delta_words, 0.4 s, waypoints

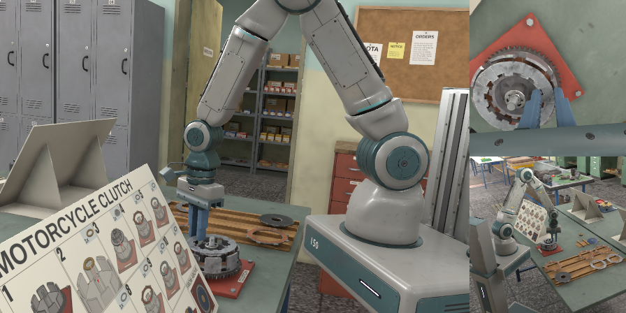R -59 334 866, 0 100 0, -70 0 71, 17. Base. Camera 415, 1 17 98, 100 -8 0

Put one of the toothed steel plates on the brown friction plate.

R right 1 down 2 away 1 tipaway 0 open 15 B500500500
